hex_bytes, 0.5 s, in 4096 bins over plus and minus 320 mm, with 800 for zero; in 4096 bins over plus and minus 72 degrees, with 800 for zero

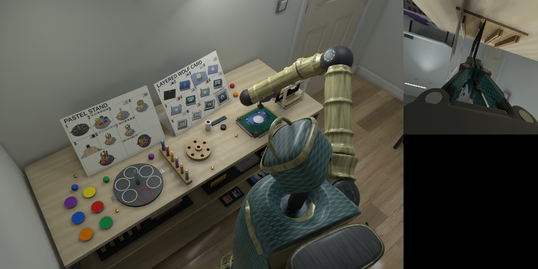R 420 1140 1300, 79 27 55, -58 1 82, 1. Base. Camera 1257, 0 76 65, 100 0 0

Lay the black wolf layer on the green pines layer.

7FB7FF5898028037F8FFF800800800
